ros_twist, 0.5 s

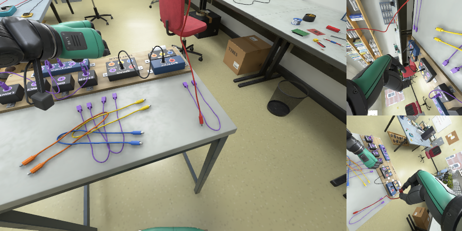R 539 -6 437, 13 -11 -98, 65 76 0, 0, tips 14 36 124, 16 57 126, 7 45 63, -10 43 57, -22 42 52. L 564 216 179, 78 29 -56, -34 94 2, 13, tips 15 -27 125, 15 -67 126, 6 -43 74, -10 -41 66, -22 -39 60. Base. Head 0 40. Camera 162 0 400, 64 0 -77, 0 -100 0

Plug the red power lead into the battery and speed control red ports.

right_twist: {linear: {x: 0.000, y: 0.002, z: 0.000}, angular: {x: 0.00, y: 0.00, z: 0.00}}
right_gripper: {position: 0.000}
right_thumb: {thumb_x: 0.000, thumb_y: 0.000, thumb_z: 0.000}
right_index: {index_x: 0.000, index_y: 0.000, index_z: 0.000}
right_middle: {middle_x: 0.000, middle_y: 0.000, middle_z: 0.000}
right_ring: {ring_x: 0.000, ring_y: 0.000, ring_z: 0.000}
right_little: {little_x: 0.000, little_y: 0.000, little_z: 0.000}
left_twist: {linear: {x: 0.000, y: 0.000, z: 0.000}, angular: {x: 0.00, y: 0.00, z: 0.00}}
left_gripper: {position: 0.013}
left_thumb: {thumb_x: 0.000, thumb_y: 0.000, thumb_z: 0.000}
left_index: {index_x: 0.000, index_y: 0.000, index_z: 0.000}
left_middle: {middle_x: 0.000, middle_y: 0.000, middle_z: 0.000}
left_ring: {ring_x: 0.000, ring_y: 0.000, ring_z: 0.000}
left_little: {little_x: 0.000, little_y: 0.000, little_z: 0.000}
cmd_vel: {linear: {x: 0.000, y: 0.000}, angular: {z: 0.000}}
head: {pan: 0.00, tilt: 0.00}
